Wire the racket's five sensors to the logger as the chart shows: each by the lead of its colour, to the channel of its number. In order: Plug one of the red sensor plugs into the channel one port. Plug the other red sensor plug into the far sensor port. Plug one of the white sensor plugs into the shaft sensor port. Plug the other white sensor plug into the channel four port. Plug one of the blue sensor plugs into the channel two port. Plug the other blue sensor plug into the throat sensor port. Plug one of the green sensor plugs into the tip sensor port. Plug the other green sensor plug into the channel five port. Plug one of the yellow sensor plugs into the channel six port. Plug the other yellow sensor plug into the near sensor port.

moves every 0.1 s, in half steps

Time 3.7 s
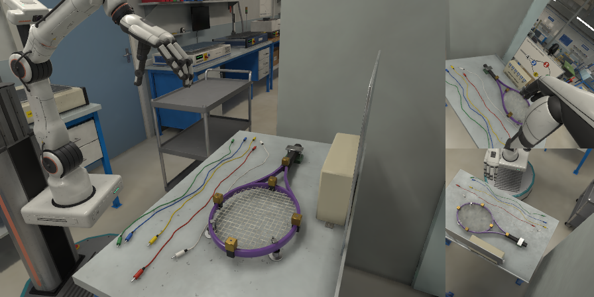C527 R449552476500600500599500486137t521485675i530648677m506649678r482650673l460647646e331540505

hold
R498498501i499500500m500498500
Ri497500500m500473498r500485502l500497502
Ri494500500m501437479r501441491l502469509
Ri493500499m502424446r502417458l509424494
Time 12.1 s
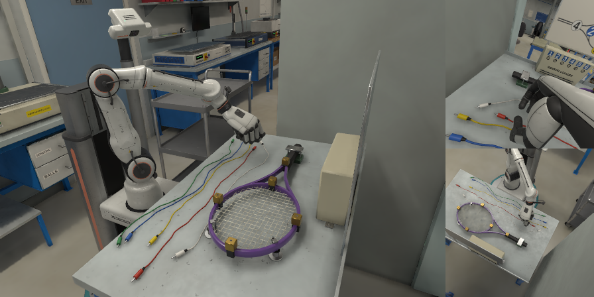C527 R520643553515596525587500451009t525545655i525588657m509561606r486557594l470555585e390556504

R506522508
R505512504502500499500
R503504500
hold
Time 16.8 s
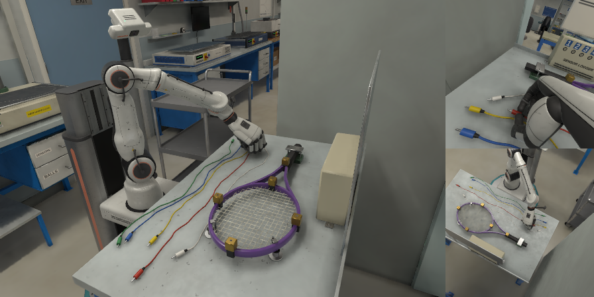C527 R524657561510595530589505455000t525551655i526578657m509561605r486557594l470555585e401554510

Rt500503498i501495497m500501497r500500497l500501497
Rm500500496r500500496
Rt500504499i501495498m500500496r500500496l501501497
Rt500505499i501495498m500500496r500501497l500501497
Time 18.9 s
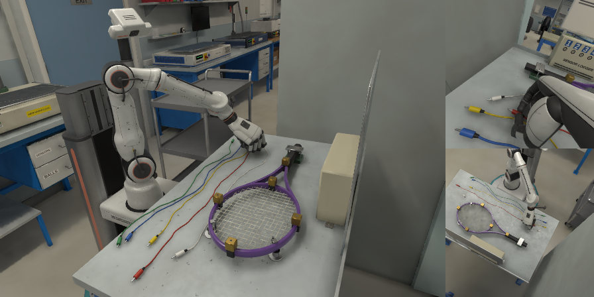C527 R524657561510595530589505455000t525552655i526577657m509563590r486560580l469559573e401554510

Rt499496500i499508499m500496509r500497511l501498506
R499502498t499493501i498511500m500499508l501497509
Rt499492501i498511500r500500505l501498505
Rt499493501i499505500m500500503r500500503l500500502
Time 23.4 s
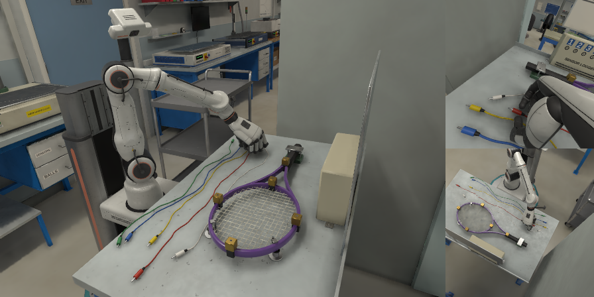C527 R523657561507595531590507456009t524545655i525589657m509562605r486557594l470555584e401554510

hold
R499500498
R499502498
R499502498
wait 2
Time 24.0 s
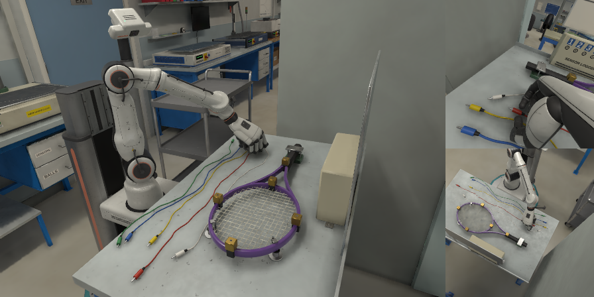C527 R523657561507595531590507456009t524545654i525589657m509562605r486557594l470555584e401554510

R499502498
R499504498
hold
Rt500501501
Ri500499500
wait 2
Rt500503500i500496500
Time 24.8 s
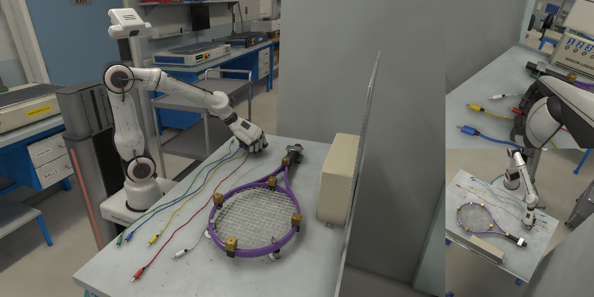C527 R523657561507595531590507456009t525545654i525588657m509562605r486557594l470555584e401554510

Rt500504500i501495500
Rt500499500i501495500
Ri500495500
Ri500495500
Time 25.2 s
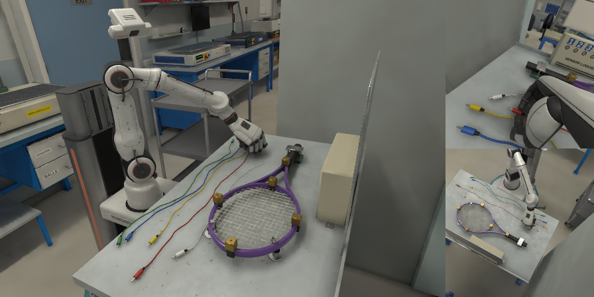C527 R523657561507595531590507456005t525547654i526582657m509562605r486557594l470555584e401554510

Ri500495500
Ri500495500
Ri500495500
Ri501495500
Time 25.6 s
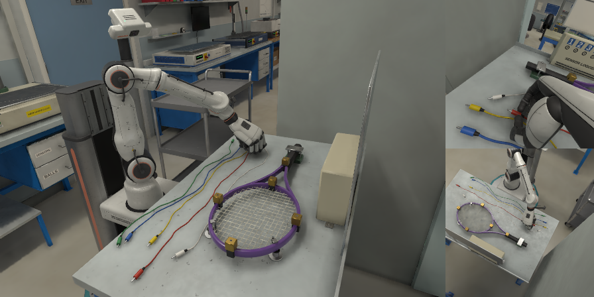C527 R523657561507595531590507456002t525546654i526577657m509562605r486557594l470555584e401554510

Ri501495499
Ri501495499
Rt499504500i500497498
Rt500506500i501497498m500500497r500500497l500501498
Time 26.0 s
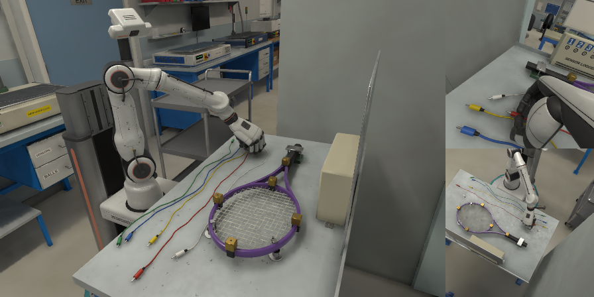C527 R523657561507595531590507456000t525546654i527573657m509562605r486557594l470555584e401554510

Rm500500496r500500496l500501497
Rt500506499i501496498m500500496r500500496l500501497
Ri500495498m500500496r500501497l501500497
Rt500507498i500495497m500500496r500501497
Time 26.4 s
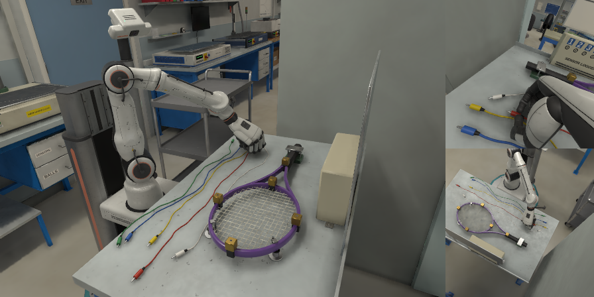C527 R523657561507595531590507456000t525548654i527573657m509562600r486558589l470556580e401554510

Ri501494497r500501497l501501498
Rt500508497i501493496m500500497r500501497l500501498
hold
R500504497t500510497i501492496m500500497r499501497l500500498
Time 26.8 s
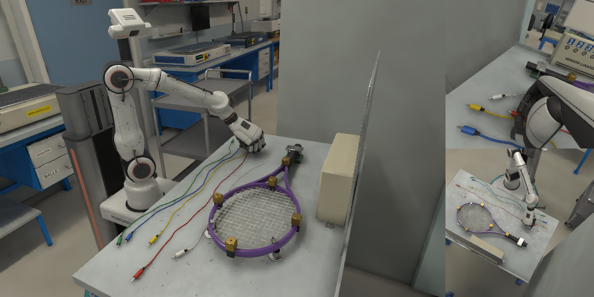C527 R523657561507595531590507456000t525548654i527573657m509562596r486559586l470557578e401554510

hold
Rt501511497i502491495m500501498r500501498l500501498
hold
Rt500512496i502490494m500501498r500501498l501501498
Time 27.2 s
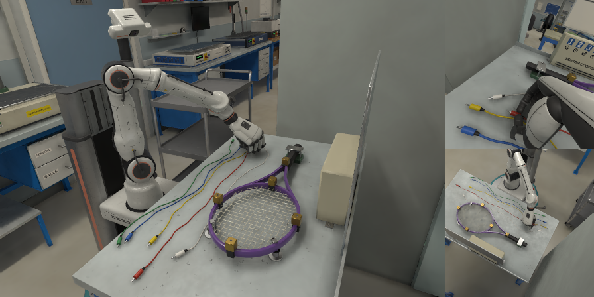C527 R523657561507595531590507456000t525548655i527573657m509563594r486560583l469558576e401554510

Rt501513495i502489493m500500498
hold
R499502498t501514494i503488492m500500498r500501498l500500499
hold
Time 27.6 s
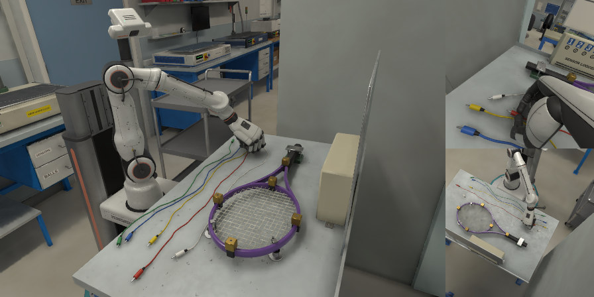C527 R523657561507595531590507456000t525548655i527573657m509563592r486560582l469559574e401554510

Rm500501498r499501498l500501498
hold
hold
hold
R499498498
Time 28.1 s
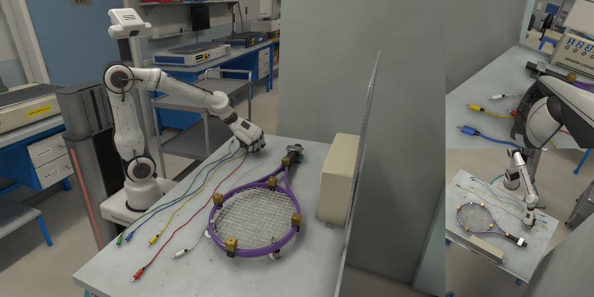C527 R523657561507595531590507456000t525548655i527573657m509564590r485561580l469560572e401554510

hold
hold
hold
Rm500500499r500500499
R499500498t500510496i501494495m500499502r500499502l501499502
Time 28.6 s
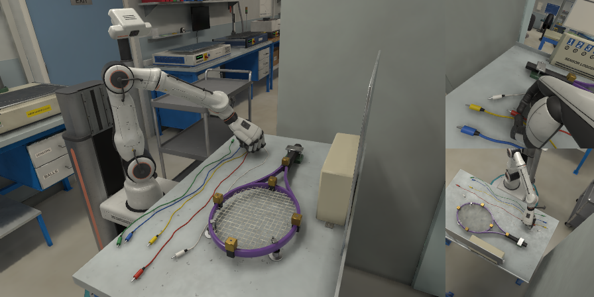C527 R523657561507595531590507456000t525549655i527573657m509564589r485561580l469560572e401554510

R502502499t500503498i500506498m500499506r501495505l501498504
Rt499497500i498513499m500496511r500497512l501497510
Rt499495501i498513500m499499512r500498510l501498506
Rt499494501i498509501l500499503
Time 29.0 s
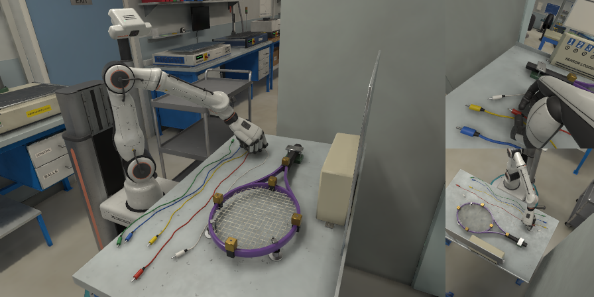C527 R524657561507595531590507456006t525547654i525587656m509561602r486557591l470556581e401554510

Rm500500503r500500503l500500502
Rt500496501i500500501m500500502
Ri500499500l501500502
Rl501500502
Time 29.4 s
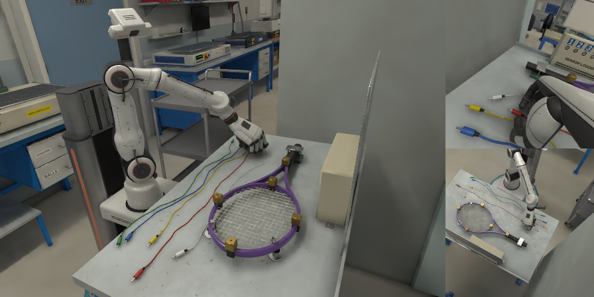C527 R524657561507595531590507456010t525544654i525588657m509561605r486557593l470556583e401554510

hold
Rt499500501l500499501
R497498500
hold
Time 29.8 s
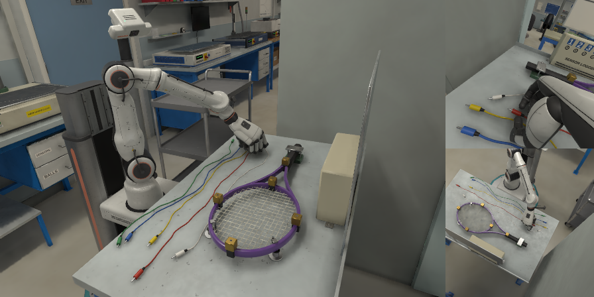C527 R523657561507595531590507456010t524544655i525588657m509561605r486557594l469555584e401554510

Rt500500501
R499494498
R498488497t500500501
R498476494t500501500
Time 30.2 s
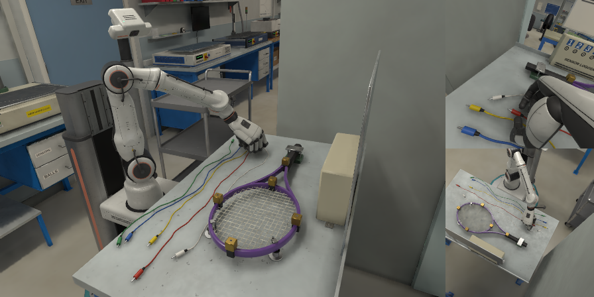C527 R523656561507595531590507456010t524544656i525588657m509561605r486557594l469555584e400554509

R495466489
R492468481t500501499
R487478475
R486488476
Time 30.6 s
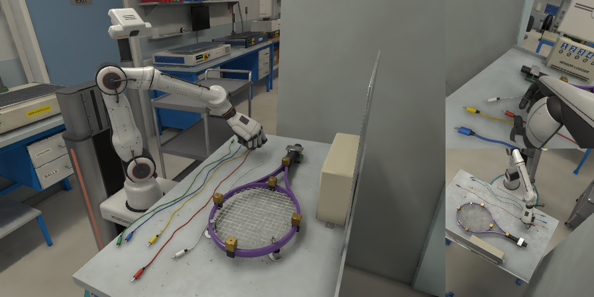C527 R521650557507595531590507456008t524546655i525588657m509561605r486557594l469555584e395555507

R488494479
R492496486
R496496491
hold
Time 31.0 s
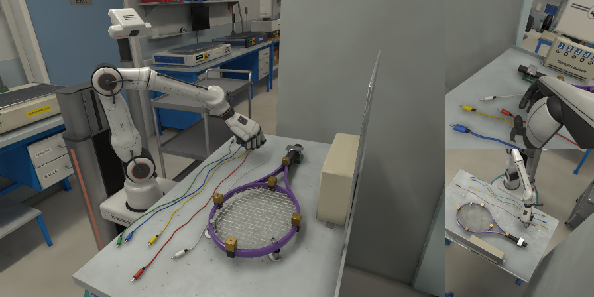C527 R520649555507595531590507456008t524546655i525588657m509561605r486557594l469555584e392555506

hold
R499500498
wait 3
R501500504
R504502509499500498500
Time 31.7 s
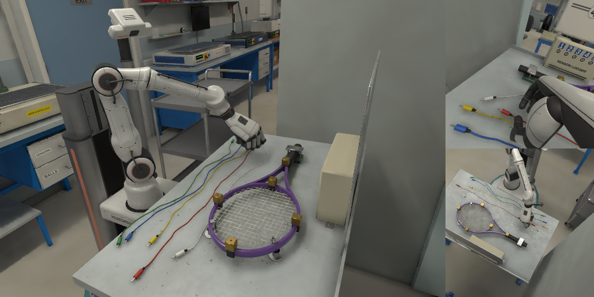C527 R520649555507595531590507456008t524546655i525588657m509561605r486557594l469555584e393555506

R508504519498500494500
R510508525497500492500
R510516525497500492500
R509522520498500494500
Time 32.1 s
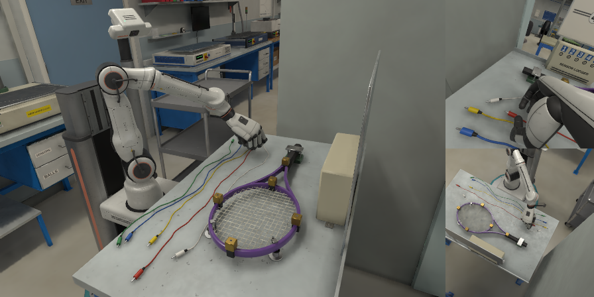C527 R523652560512595529590502456008t524546655i525588657m509561605r486557594l469555584e396555507

R506524513498500497500
R503520505
R500514500
R499508498
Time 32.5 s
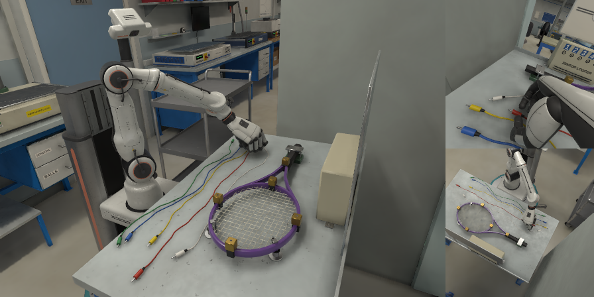C527 R524657562513595528590501456008t524546655i525588657m509561605r486557594l469555584e400554509

R502502496
R505498494
R510498493
R513498491
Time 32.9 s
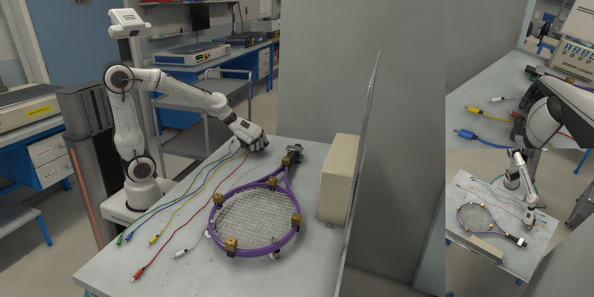C527 R525657561513595528590501456008t524546655i525588657m509561605r486557594l469555584e401554509

R515500490
R515500490
R514500492
R513500491
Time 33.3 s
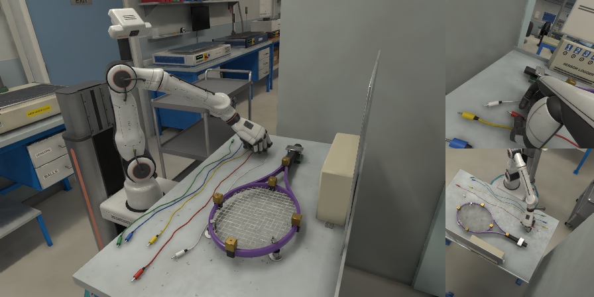C527 R529657559513595528590501456008t524546654i525588657m509561605r486557594l469555584e403554511

R511500492
R508502494
R502502496
R497502500
